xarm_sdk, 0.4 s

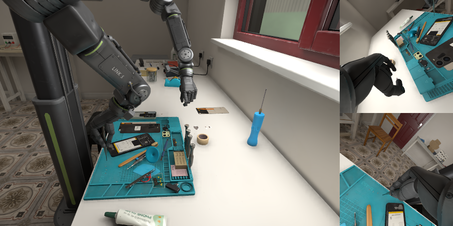R 160 -321 831, -3 -2 -100, -100 0 3, 1, tips 13 30 105, 19 39 105, 6 47 106, -8 35 52, -18 33 47. L 434 -70 846, -6 0 -100, -13 99 1, 14, tips 14 -21 91, 14 -59 92, 5 -37 63, -8 -33 55, -18 -33 50. Base. Camera 324 -808 1180, 6 89 -45, 100 -6 2
right.set_servo_cartesian([160.1, -320.8, 831.2, 178.4, -1.2, -89.8])
right.set_gripper_position(7)
right.move_thumb(13.2, 30.1, 104.6)
right.move_index(19.0, 39.2, 104.6)
right.move_middle(5.9, 47.4, 106.2)
right.move_ring(-8.3, 34.7, 51.6)
right.move_little(-18.3, 33.3, 46.6)
left.set_servo_cartesian([433.9, -70.3, 845.5, 179.6, -3.2, -172.7])
left.set_gripper_position(152)
left.move_thumb(14.0, -20.6, 90.6)
left.move_index(14.2, -58.5, 91.8)
left.move_middle(5.4, -36.7, 62.5)
left.move_ring(-8.0, -33.4, 55.4)
left.move_little(-18.1, -32.8, 49.7)
base.move(0.0, 0.0, 0.0)

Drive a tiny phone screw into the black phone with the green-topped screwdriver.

right.set_servo_cartesian([156.7, -336.7, 837.7, 179.3, 3.8, -90.2])
right.set_gripper_position(0)
right.move_thumb(12.6, 33.9, 103.6)
right.move_index(18.9, 39.1, 104.7)
right.move_middle(5.6, 44.2, 104.9)
right.move_ring(-8.3, 34.8, 51.6)
right.move_little(-18.1, 33.3, 46.5)
left.set_servo_cartesian([433.9, -70.2, 845.6, 179.7, -3.3, -172.7])
left.set_gripper_position(150)
left.move_thumb(14.0, -20.4, 90.6)
left.move_index(13.6, -57.9, 92.0)
left.move_middle(5.4, -36.7, 62.6)
left.move_ring(-8.1, -33.5, 54.9)
left.move_little(-17.8, -32.3, 49.9)
base.move(0.0, -0.1, 0.0)
